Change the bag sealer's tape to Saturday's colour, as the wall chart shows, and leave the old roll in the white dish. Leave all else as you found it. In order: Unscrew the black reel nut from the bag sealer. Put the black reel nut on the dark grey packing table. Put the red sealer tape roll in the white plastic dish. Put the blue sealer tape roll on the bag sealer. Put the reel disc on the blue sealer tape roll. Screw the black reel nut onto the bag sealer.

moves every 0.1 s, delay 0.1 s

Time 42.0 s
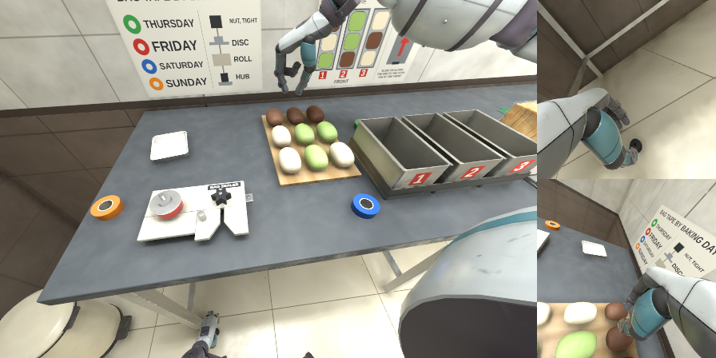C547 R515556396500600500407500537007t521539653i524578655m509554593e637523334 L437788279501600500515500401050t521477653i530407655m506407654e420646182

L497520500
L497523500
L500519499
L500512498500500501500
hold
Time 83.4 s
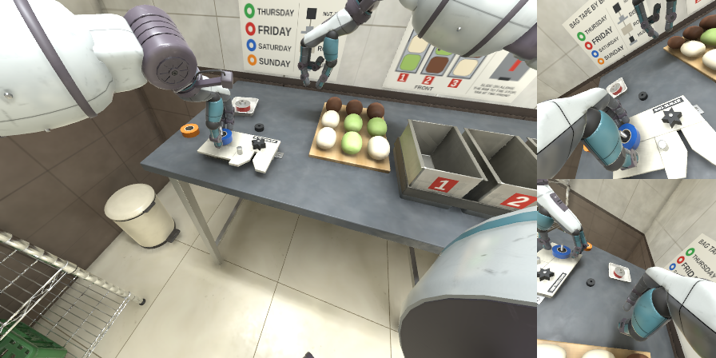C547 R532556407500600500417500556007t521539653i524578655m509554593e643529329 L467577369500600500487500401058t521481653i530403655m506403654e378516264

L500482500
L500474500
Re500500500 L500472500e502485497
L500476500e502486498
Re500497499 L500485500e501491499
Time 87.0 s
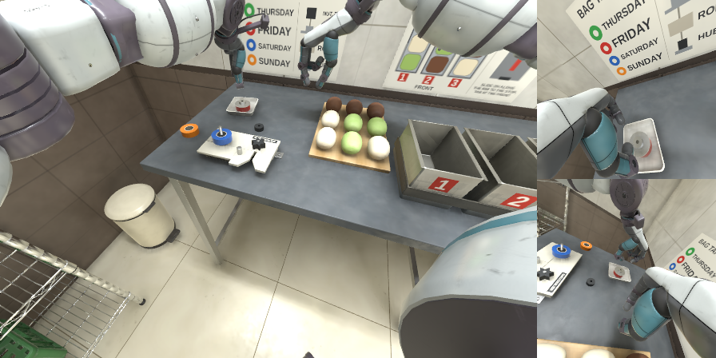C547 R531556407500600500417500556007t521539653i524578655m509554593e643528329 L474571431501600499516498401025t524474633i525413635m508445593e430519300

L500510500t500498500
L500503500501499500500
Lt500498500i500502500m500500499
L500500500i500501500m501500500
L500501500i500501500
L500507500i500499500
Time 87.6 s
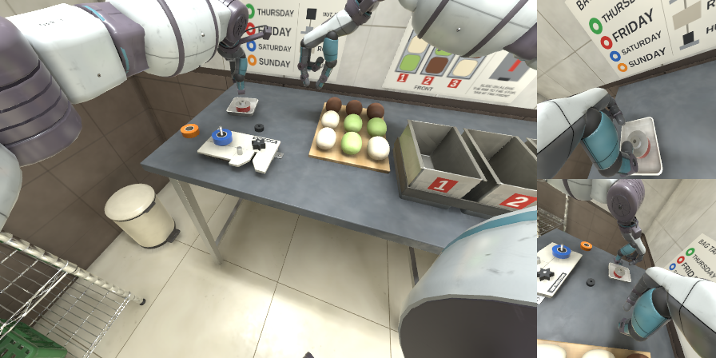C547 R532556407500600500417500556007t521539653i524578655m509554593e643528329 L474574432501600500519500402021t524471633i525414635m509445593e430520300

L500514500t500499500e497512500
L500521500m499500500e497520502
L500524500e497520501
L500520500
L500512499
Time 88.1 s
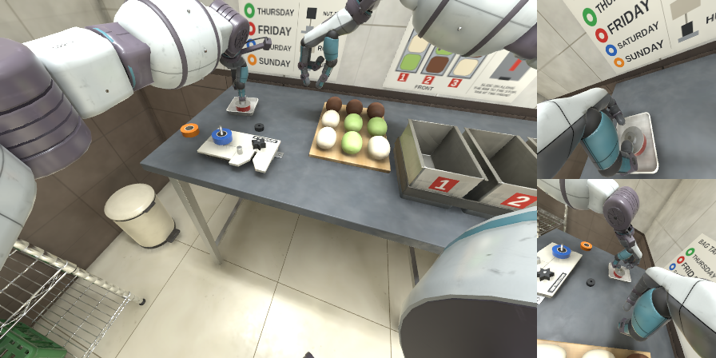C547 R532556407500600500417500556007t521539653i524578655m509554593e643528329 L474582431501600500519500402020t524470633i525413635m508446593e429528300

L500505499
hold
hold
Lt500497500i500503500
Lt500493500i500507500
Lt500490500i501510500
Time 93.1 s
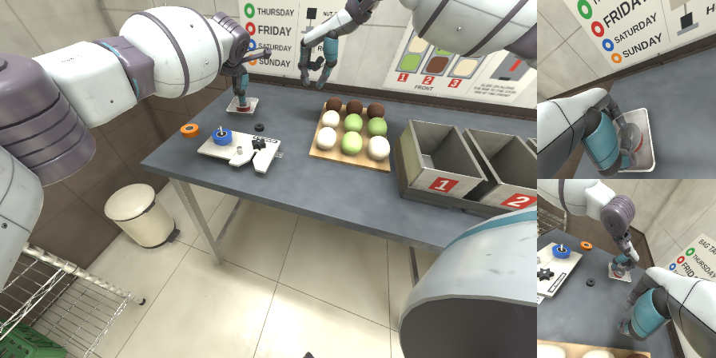C547 R532556407500600500417500556007t521539653i524578655m509554593e643528329 L474585431501600500519500402008t525464633i527425635m509447589e428529300

Lm500500496
Lm500500496
L500499500m500500496
L500495500
L500488500500501500500t500495498m500500496
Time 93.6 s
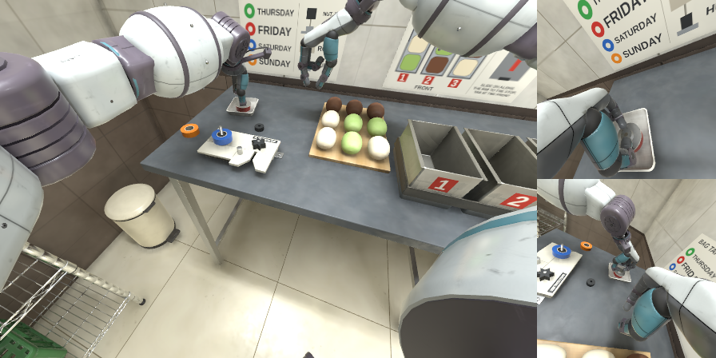C547 R532556407500600500417500556007t521539653i524578655m509554593e643528329 L474585431501600500519500402008t525464633i527425635m509446584e428529300

L500479500500503500500
L500470498500505500500
L499462494500505500500m500498499e493479495
L497460485500506500500
L496467470500506500500
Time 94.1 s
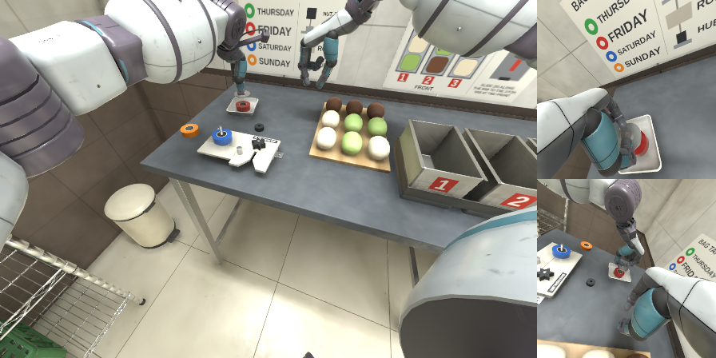C547 R532556407500600499417500556007t521539653i524578655m509554593e643528329 L474571429500600500512500401008t525464633i527425635m509445579e425520298

L494479457499506500500
L492489450499506500500
L492497447499506499500e450492470
L492501446499506499500e453496470
L493501446498506499500e457497469
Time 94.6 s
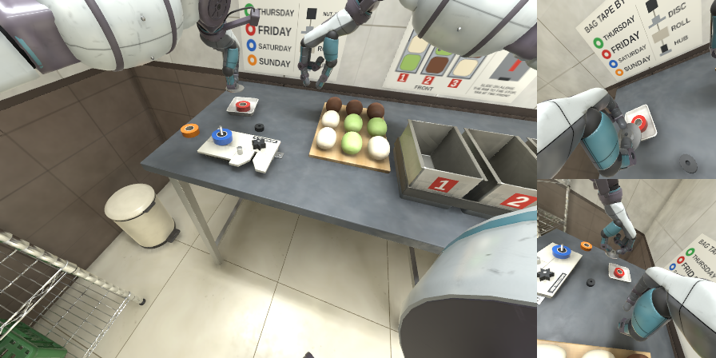C547 R532556407500600499417500556007t521539653i524578655m509554593e643528329 L471563409500600501502501400009t525464633i527425635m509444579e405516288

L493502446498506500500
L493499447498506500500
L493502449498506500500
L493505455498506499500e471502472
L495510464498505499500
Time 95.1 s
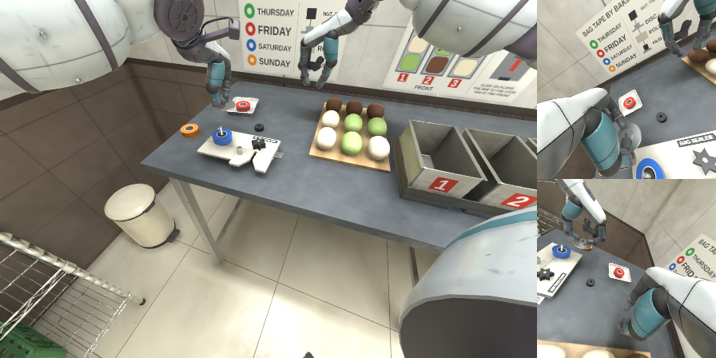C547 R532556407500600500417500556007t521539653i524578655m509554593e643528329 L467563380499600501491501400009t525464633i527425635m509444579e382516269

L497512474
L499513486499501500500
L499510494
L500507498
L500502500499500500500
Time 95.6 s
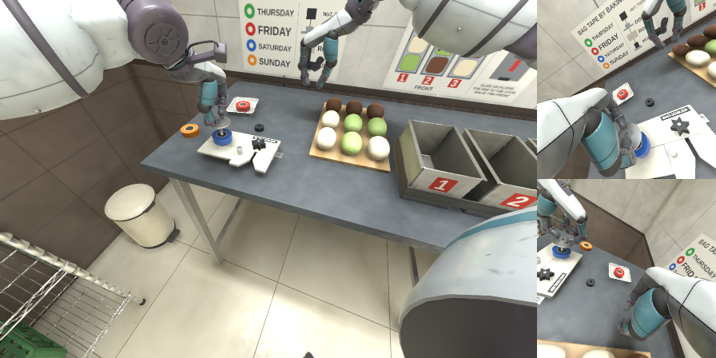C547 R532556407500600500417500556007t521539653i524578655m509554593e643528329 L466568370500600501487501401009t525464633i527425635m509444579e377518264

hold
hold
hold
L499502500
L499504500
L499505500
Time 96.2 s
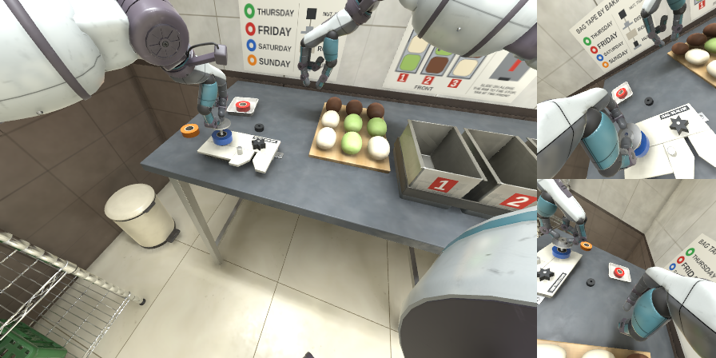C547 R532556407500600500417500556007t521539653i524578655m509554593e643528329 L466568370500600500487500401009t525464633i527425635m509444579e377518264

L500505500
L500505500
L500506500
L500506500
L500506500
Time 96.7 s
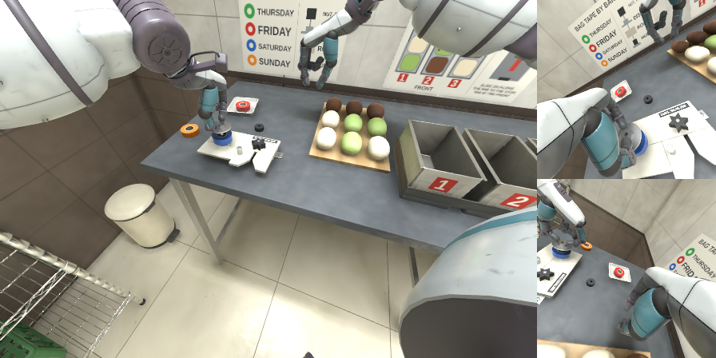C547 R532556407500600500417500556007t521539653i524578655m509554593e643528329 L466572370500600500487500401009t525464633i527425635m509444579e377521264

L500506500
L500506500
L500506500
L500506500e500500500
L500506500
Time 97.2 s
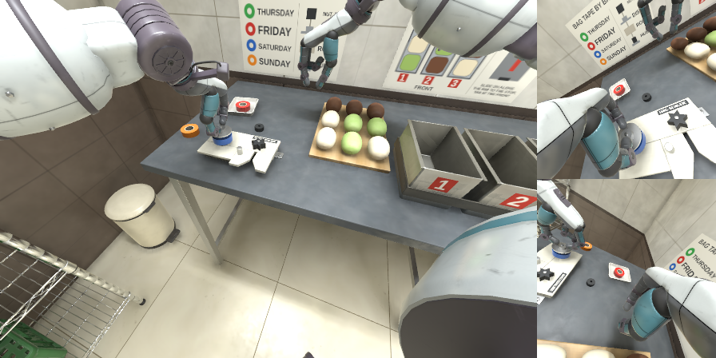C547 R532556407500600500417500556007t521539653i524578655m509554593e643528329 L466575370500600500487500401009t525464633i527425635m509444579e377522265

L500505500
L500506500
L500505500
L500500500
hold
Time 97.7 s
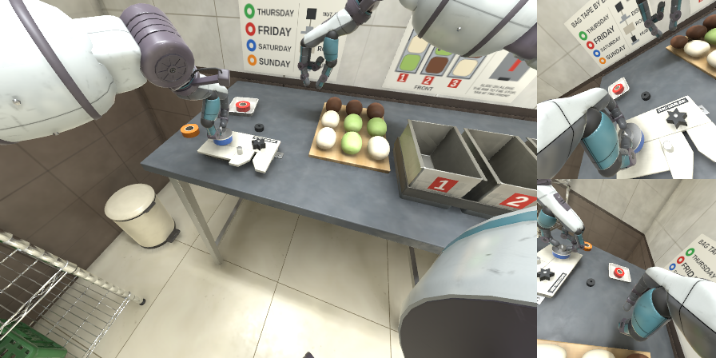C547 R532556407500600500417500556007t521539653i524578655m509554593e643528329 L466576370500600500487500401009t524464633i527425635m509444579e377523265

hold
hold
hold
hold
Rt500496500i499503500 Lt500497499i501503499
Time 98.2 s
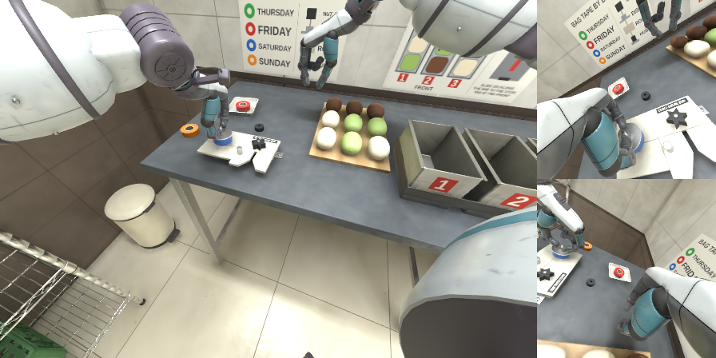C547 R532556407500600500417500556007t521539653i524578655m509554593e643528329 L466576370500600500487500401009t524464633i527425635m509444579e377523265

Rt500493500i499507500 Lt500499500i500501500
Rt500490500i498510500 Lt500501500i500499500
Rt500489500i498511500
Rt500491500i499508500 Lt500502500i500498500
Lt500503500i499494500m500501504
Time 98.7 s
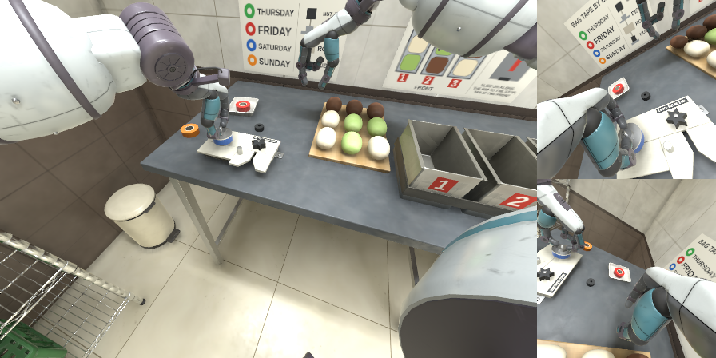C547 R532556407500600500417500556024t521527653i522589655m509554593e643528329 L466576370500600500487500401010t524465633i527425635m509444579e377523265

Lt500506500i499491500m500501508
Li499491500m500502509
Lt500502500i499495500m500500508
Lm500500506
hold
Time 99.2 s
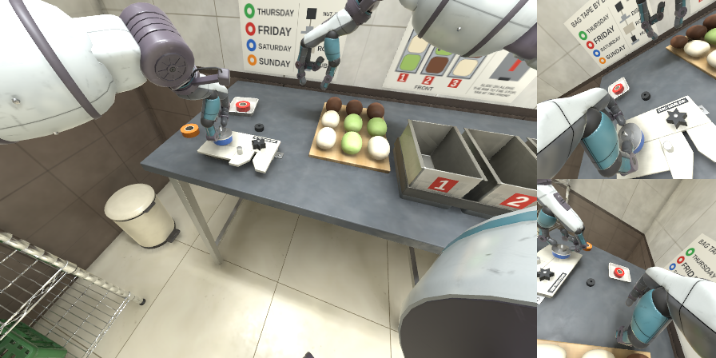C547 R532556407500600500417500556029t521524653i522592655m509554593e643528329 L466576370500600500487500401020t524470633i525415635m509446590e377523265

hold
L500497500
L500492500
L500483500
L500473500
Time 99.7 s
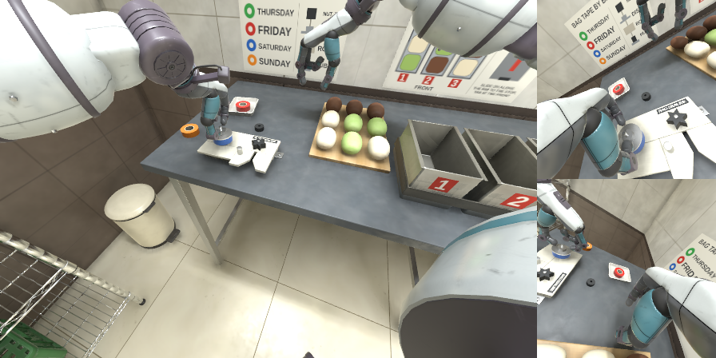C547 R532556407500600500417500556029t521524653i522592655m509554593e643528329 L466574370500600500487500401019t524470633i525415635m509446592e377521264

L495465501500499500500m500500501e502481498
L486463504500497500500e499477493
R495501499500498500500 L474467507500495500500e496483491
R484502496500493500500 L461477511500494500500e493490488
R472506494500490500500 L452489513499493500500
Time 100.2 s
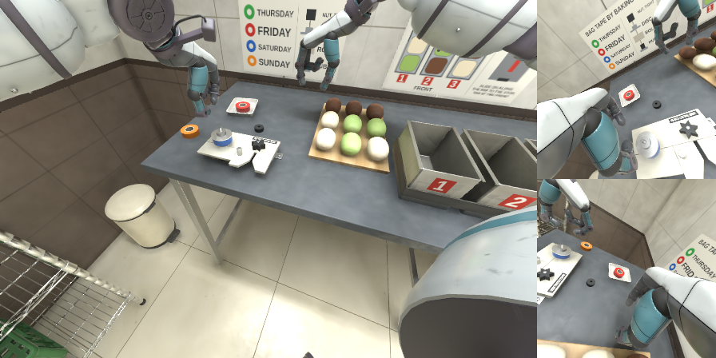C547 R531556407499600500417500555029t521524653i522592655m509554593e642528329 L460559372500600500491500400019t524470633i525415635m509446593e376513262

R459505493500488500500 L449489514500492500500
R452509490500488500500 L450492513500492500500
R448509488500488500500 L451491513501493500500e492499490
R447512487500488500500 L451492513501493500500e494496491
R448516488500488501500 L451491513500492500500
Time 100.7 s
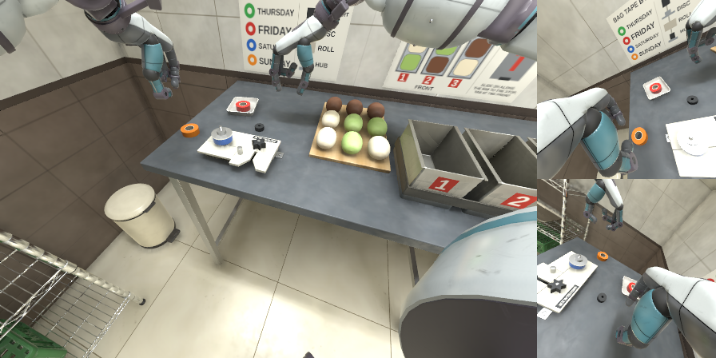C547 R510559402500600500407501537029t521524653i522592655m509554593e632519338 L435553378501600500504500400019t524470633i525415635m509446593e372513256

R455522490500488501500 L454492513500492501500
R467527493500488501500e476500517 L460493512501492501500
R481527496500490501500 L468495509501493501500
R492522498500493501500 L478496505500493501500
R498513499500495501500 L487496503500494501500
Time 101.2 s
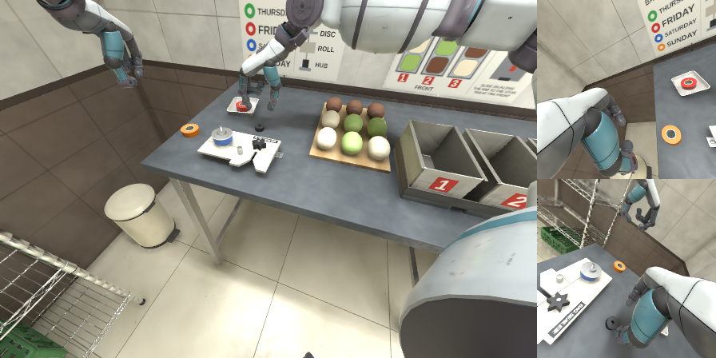C547 R490572397501600500401501516029t521524653i522592655m509554593e618515348 L412549384501600500519500402019t524470633i525415635m509446593e371512253

L495498501
hold
hold
R500501501
R500504500t500502500i500499500
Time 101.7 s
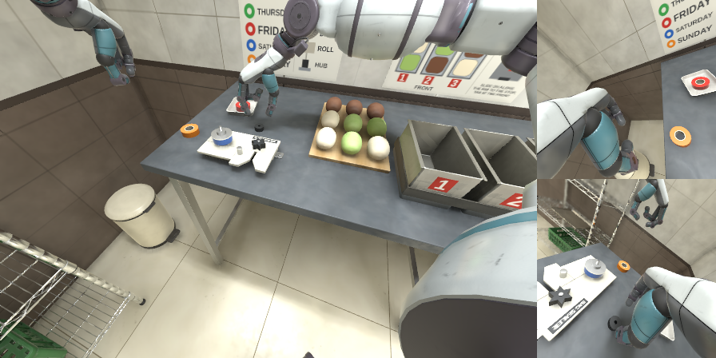C547 R489574397500600500401500513029t521524653i522592655m509554593e618516348 L409548385500600500523500403019t524470633i525415635m509446593e371512254

R500509500t501506499i501495499m500500498
R500516499t500502500i500499500m500500499
R500522499t500502500i500498500
R499522500t500505500i500495500m500500498
R499516500t500499500i500499500m500500501
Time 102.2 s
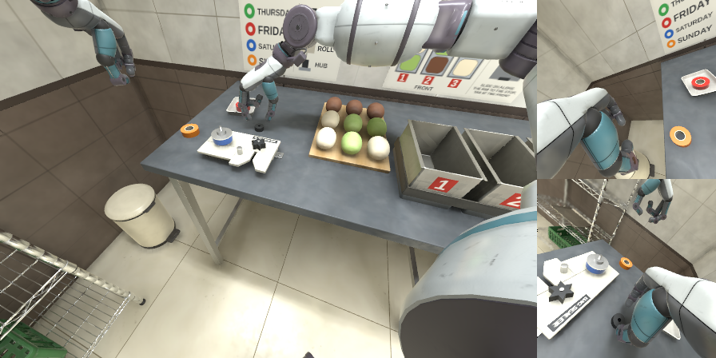C547 R489580397500600500401500513025t521527653i522590655m509554592e617517349 L409548385500600500523500403019t524470633i525415635m509446593e371512254

R500509500t500499500i500501500
hold
hold
R500500499
hold
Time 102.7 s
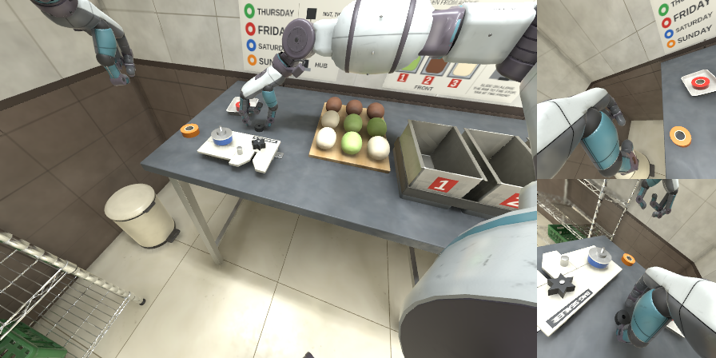C547 R489585397500600500401500513024t521527653i522589655m509554593e617518349 L409548385500600500523500403019t524470633i525415635m509446593e371512254

R500501500
R500501500
R500503500
R500504500
R500505500
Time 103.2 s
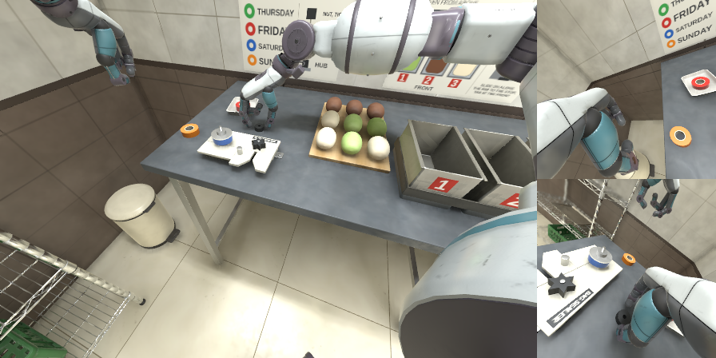C547 R489586397500600500401500513024t521527653i522589655m509554593e617518349 L409548385500600500523500403019t524470633i525415635m509446593e371512254

R500505500
R500500500
hold
hold
hold
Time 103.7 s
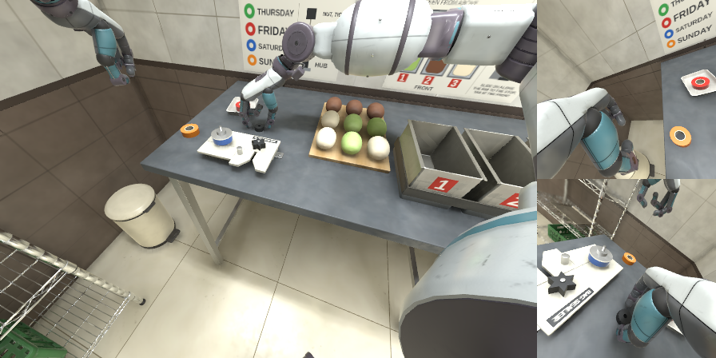C547 R489586397500600500401500513024t521527653i522589655m509554593e617519349 L409548385500600500523500403019t524470633i525415635m509446593e371512254

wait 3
Rt500504500i500496500
Rt500507500i501493500
Rt500510500i501490500
Rt500510500i501489500
Rt500501500i500498500
Rt501504499i501495498m500500497
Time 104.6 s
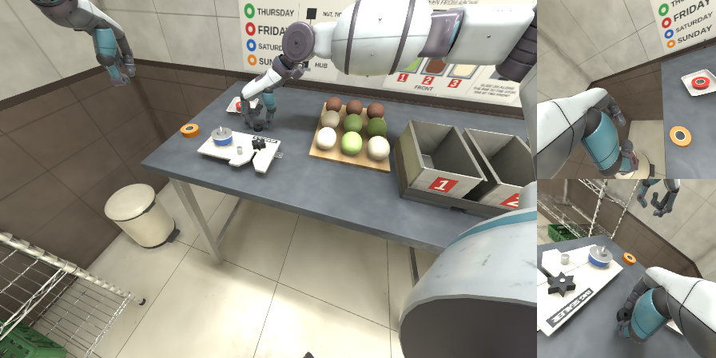C547 R489586397500600500401500513013t521534654i523582656m509554593e617518349 L409548385500600500523500403019t524470633i525415635m509446593e371512254

Rt501508497i501491497m500499496
Rt501510497i501490497
Rt501511497i501489497m500500496
R500501500m500500496
Rt501510498m500500496
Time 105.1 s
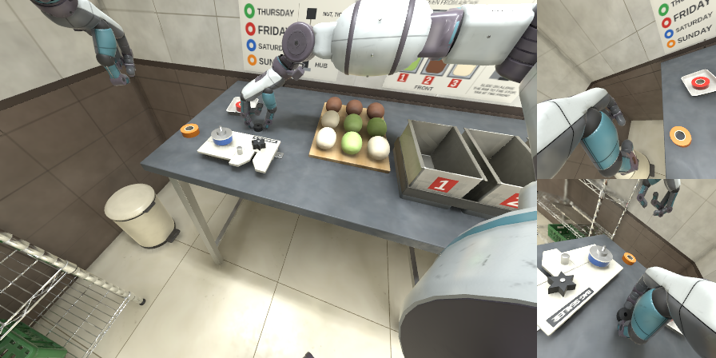C547 R489586397500600500401500513012t522535653i523581654m509554587e617519349 L409548385500600500523500403019t524470633i525415635m509446593e371512254

Rm500500496
hold
Rm500500496
hold
R500501500m500500497
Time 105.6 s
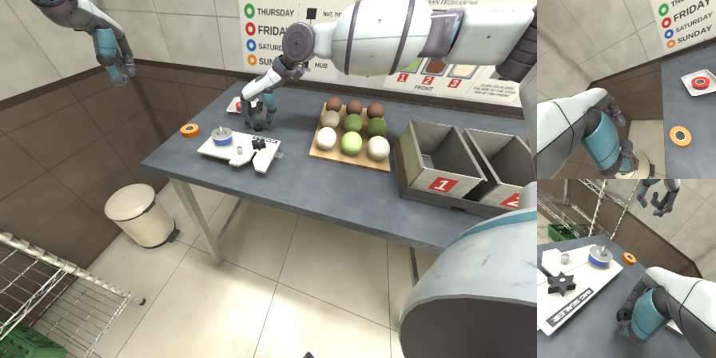C547 R489586397500600500401500513012t522535653i523581654m509554582e617519349 L409548385500600500523500403019t524470633i525415635m509446593e371512254

hold
Rm500501498
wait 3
R500496500
R500492500
R500484500500499500500
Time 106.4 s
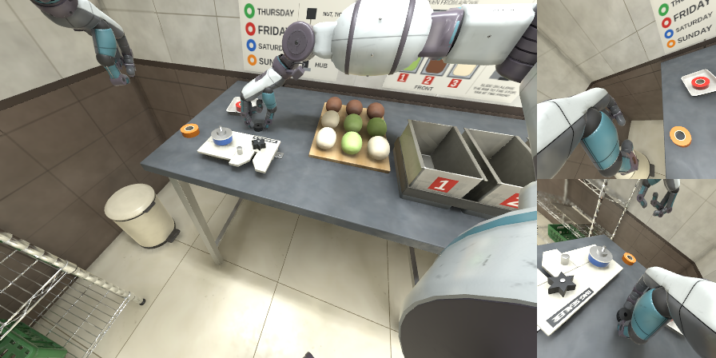C547 R489585397500600500401500513013t521535653i523581654m509555579e617518349 L409548385500600500523500403019t524470633i525415635m509446593e371512253

R500477500500498500500
R499469500500497500500
R499463499500496500500
R496457496500496500500
R491454490500496500500
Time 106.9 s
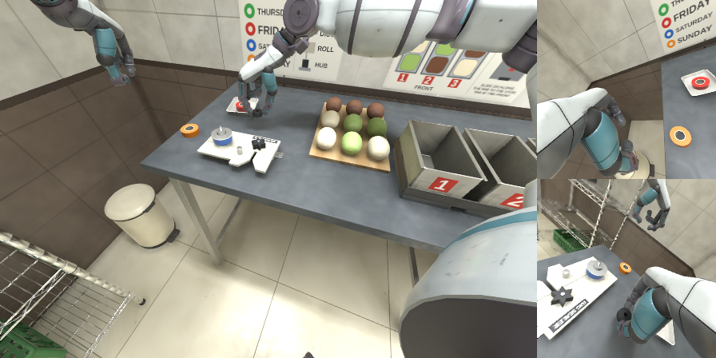C547 R489571397499600500400499508013t521535653i523581654m509555579e617515348 L409548385500600500523500403019t524470633i525415635m509446593e371512253

R480465477500495499500e489488504
R470479467500495499500e483488507
R465493461499496499500
R465498461499496500500
R470503465500496501500
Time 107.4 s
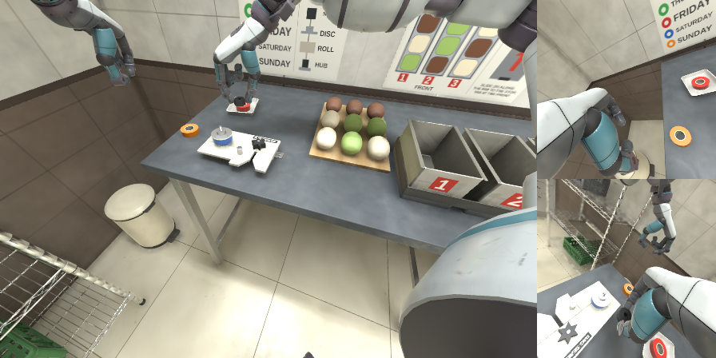C547 R475558380501600500400501499013t522535653i523581654m509555579e609506351 L409548385500600500523500403019t524470633i525415635m509446593e371512254

R475506471500496501500
R482511479500496501500
R487515486500497500500
R493514493
R497511497
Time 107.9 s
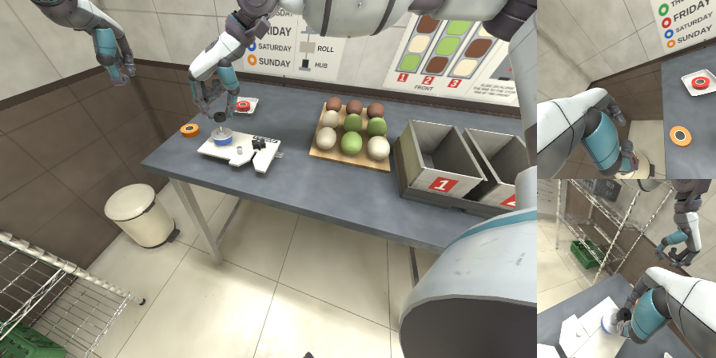C547 R466563370500600500400500494013t522535653i523581654m509555579e603504353 L409548385500600500523500403019t524470633i525415635m509446593e371512254

hold
hold
hold
hold
R500501500
R500503499
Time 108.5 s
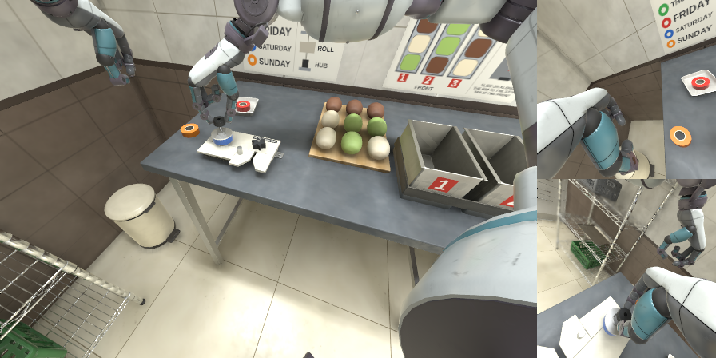C547 R465565370500600500400500494013t521535653i523581654m509555579e603505354 L409548385500600500523500403019t524470633i525415635m509446593e371512254

R500505499
R500504499
R500503499
R499502499
R499502500
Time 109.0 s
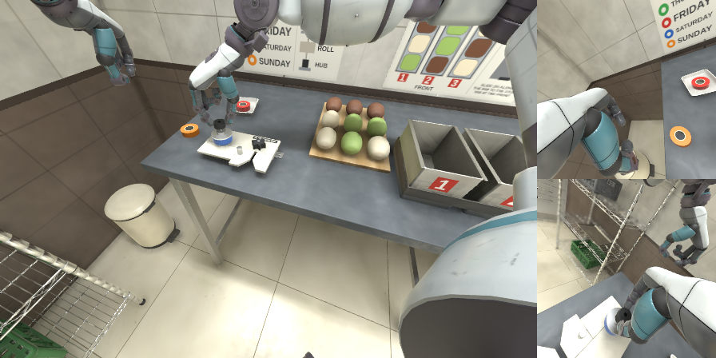C547 R465567369500600500400500494013t521535653i523581654m509555579e602505354 L409548385500600500523500403019t524470633i525415635m509446593e371512254

R499501502
R500501502t500507499i501494499m500501499
R500502502t500504499i501497500m500501500
R501502501t500506499i501496500
R501502500t500505499m500500502
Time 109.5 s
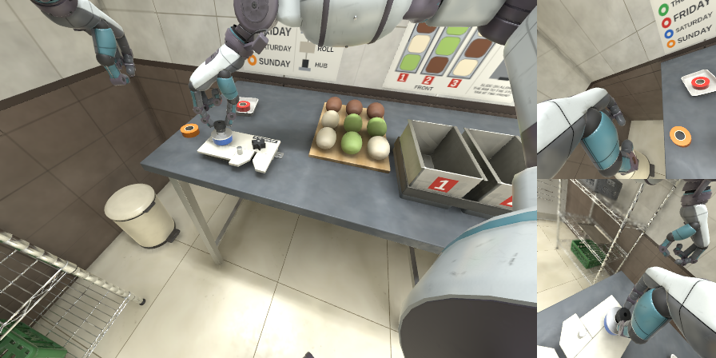C547 R465567370500600500400500494014t522534653i523582655m509556579e602505354 L409548385500600500523500403019t524470633i525415635m509446593e371512254

R501501499
R500501498i500494499m500499502
R499502498t500505499
R499502500
Rt501506499
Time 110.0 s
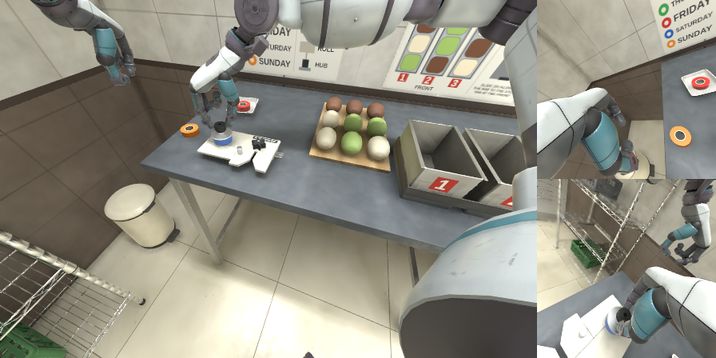C547 R465568369500600500400500494013t521535653i523581655m509555581e602505354 L409548385500600500523500403019t524470633i525415635m509446593e371512253

Rt501507498i501493498m500501500
Rt501505499i501495499
hold
R500501500t501506499
R500501500500502500500t501507499i501494499
R500501500500515500500t501506499i500495499
R500502500500530500500t501507499i500494499
R500501500500537500500t502508498i501493498m500500499
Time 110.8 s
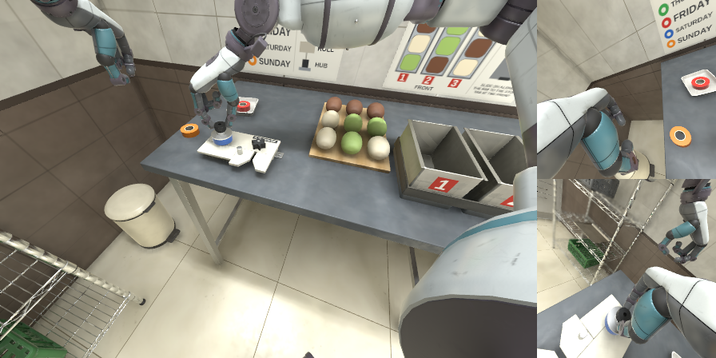C547 R465568369500600500400500508013t521534653i523580655m509556581e604502352 L409548385500600500523500403019t524470633i525415635m509446593e371512253

R499500499500539500500t502509498i501492498
R499500499501539500500t503510498i501491498m500500498
R499501499501539500500t503512498i501491498
R498501499501539500500t504513497i501490497
R498500500501540500500t504512497
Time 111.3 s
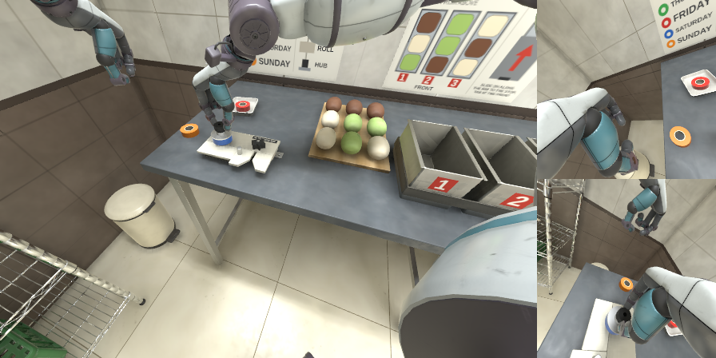C547 R466569369500600499428501569012t519535653i523579655m509556579e597489350 L409548385500600500523500403019t524470633i525415635m509446593e370512254

R498500500501537500500t505512497i501491497
R497500500501524499500
R497500500501510499500
hold
R498500500501500500500
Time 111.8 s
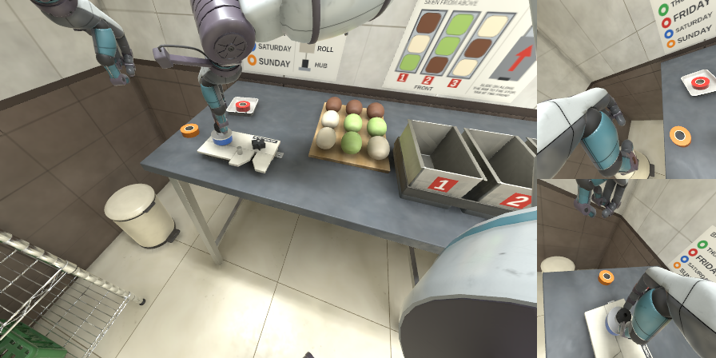C547 R466569369500600499463501593013t518534653i523578654m509556579e588483350 L409548385500600500523500403019t524470633i525415635m509446593e371512254

Rt507513498i501492498
Rt506510499i501494499e499503502
R498501500t502503500i500498500
R499503499500497500500t500499500i500500499
R498503499500481500500i500500499e516505497
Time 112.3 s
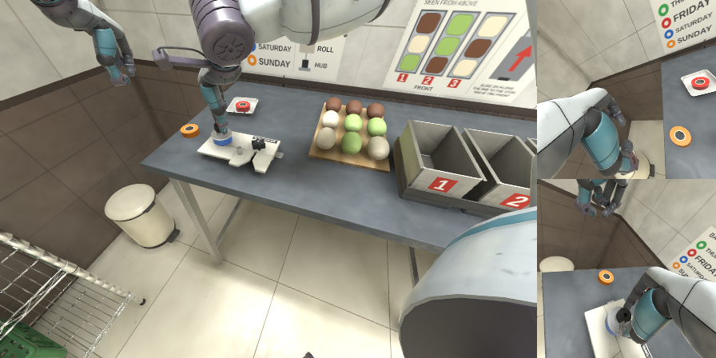C547 R466569369500600500462500593013t518534653i523580655m509556579e588484351 L409548385500600500523500403019t524470633i525415635m509446593e370512254

R499503499500464500500t500499500i500500499e526496488
R514500499500467501500t500499500i500499500e536497483
R530498496500481501500t500497499i500503500
R534499487499491501500t501495500i499505500m500499504
R527501477499494501500t502496500i500500499m500500507
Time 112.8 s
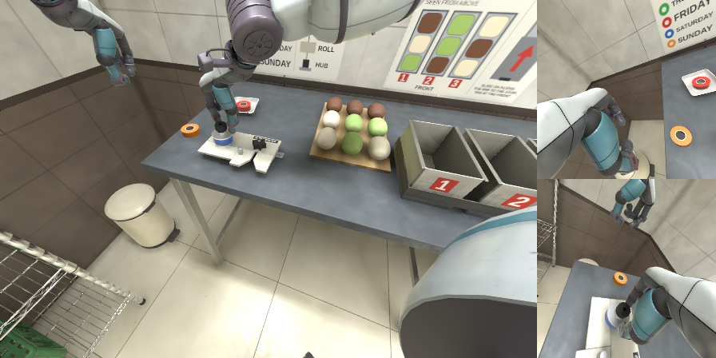C547 R473569368500600501428500569021t518531653i522590655m509556579e606486344 L409548385500600500523500403019t524470633i525415635m509446593e371512253

R509501472499494500500m500500507
R491500473500493500500t502499500i501496499m500500508
R476499486500493499500i500499500m500500507
R470501504499494499500m500500503
R477502520499494500500i500502501m500500503
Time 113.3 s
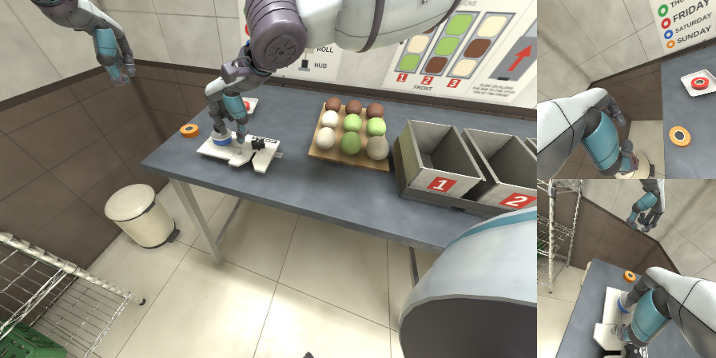C547 R472569359500600501421500561022t521528653i523585654m509555590e603484345 L409548385500600500523500403019t524470633i525415635m509446593e371512254

R491502531499494500500i499506501
R510500529500494501500i499505501
R526500521500495501500i498503500
R532500502500495501500i498499500e536523491
R529500486500494500500i499495499e534522490
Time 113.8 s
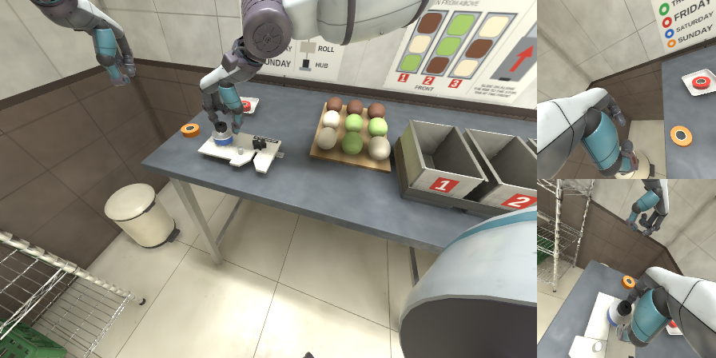C547 R472570369500600500415500553026t521528653i522594655m509555592e606487345 L409549385500600500523500403019t524470633i525415635m509446593e371512253

R513500475500494500500i500493499
R496500472499494499500i500492499
R479500482499493499500i500496500
R470501498500493499500i499499500
R474501515500494500500i499502500
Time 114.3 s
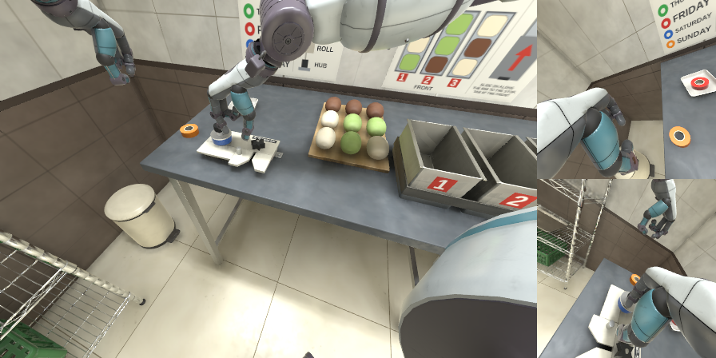C547 R474569360500600500410500543021t521527653i523584654m509555592e608489345 L409548385500600500523500403019t524470633i525415635m509446593e371512254

R485501527499494500500i499505501
R504500530499495500500i499507501
R521501528500495500500i498506501
R531501510500495501500
R532501493500495501500i499495499
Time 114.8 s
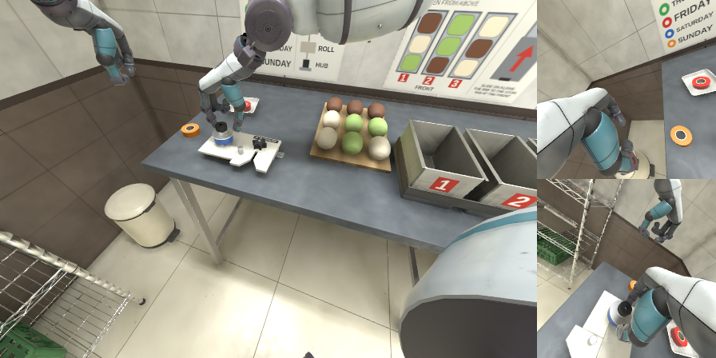C547 R473570371500600500405500533027t521528653i521595655m509555592e611493345 L409548385500600500523500403019t524470633i525415635m509446593e371512253

R520500479500494500500i500492499
R503499472500494499500i501491499e507506498
R483499477500493499500i500496499
R471501492500493499500i500499500
R472501510499494500500i500501500
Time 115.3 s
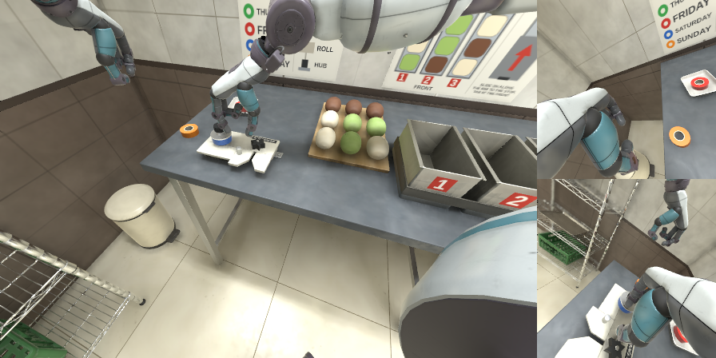C547 R475569362500600500403500523022t521527653i523586654m509555592e611494346 L409548385500600500523500403019t524470633i525415635m509446593e370512254

R480501524499494500500i499505501
R497501530500494500500i498506501
R515501531500495500500i497505500
R529502516500495501500
R533500499500495501500i500496500
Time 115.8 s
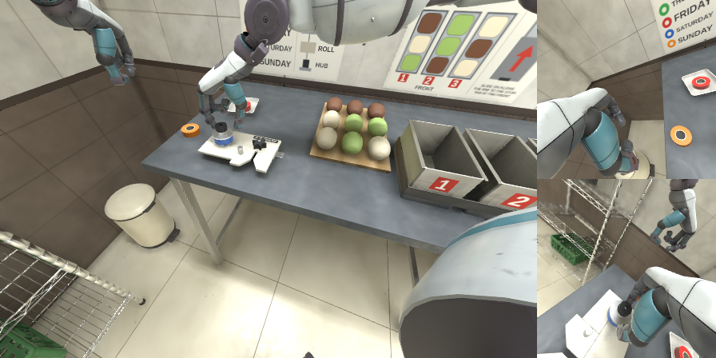C547 R471570371501600500401501513026t521528653i521594655m509555592e607496348 L410548385500600500523500403019t524470633i525415635m509446593e371512253

R524499483500494500500i500493500
R509499473500494500500i500491500
R489500475500493499500i500496499
R474501486500494499500i500499499
R470501504499494499500i500501500
